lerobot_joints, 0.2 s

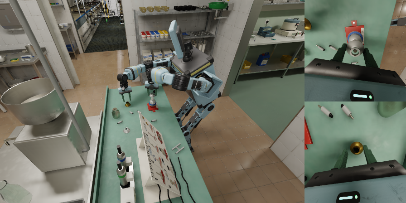R joints 117 -1 -90 33 103 -84 120, 662 -19 66, -2 24 -97, 100 5 -1, 48. L joints 145 24 -109 106 -66 78 -39, 448 76 143, 0 0 -100, -91 41 0, 52. Torso joints 409. Base. Camera 728 1057 875, -21 -75 -62, -96 29 -2
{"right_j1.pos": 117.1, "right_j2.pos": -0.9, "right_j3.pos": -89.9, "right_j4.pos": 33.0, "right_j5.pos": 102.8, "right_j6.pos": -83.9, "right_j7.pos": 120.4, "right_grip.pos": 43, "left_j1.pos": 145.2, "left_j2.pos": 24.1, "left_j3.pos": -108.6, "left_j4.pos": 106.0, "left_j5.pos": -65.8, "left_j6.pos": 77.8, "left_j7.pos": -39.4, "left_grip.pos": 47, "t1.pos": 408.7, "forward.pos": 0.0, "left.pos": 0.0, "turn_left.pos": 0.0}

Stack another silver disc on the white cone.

{"right_j1.pos": 117.1, "right_j2.pos": -0.8, "right_j3.pos": -89.9, "right_j4.pos": 33.2, "right_j5.pos": 102.7, "right_j6.pos": -83.7, "right_j7.pos": 121.0, "right_grip.pos": 43, "left_j1.pos": 145.2, "left_j2.pos": 24.1, "left_j3.pos": -108.6, "left_j4.pos": 106.1, "left_j5.pos": -65.9, "left_j6.pos": 77.7, "left_j7.pos": -39.4, "left_grip.pos": 38, "t1.pos": 408.7, "forward.pos": 0.1, "left.pos": 0.0, "turn_left.pos": 0.0}
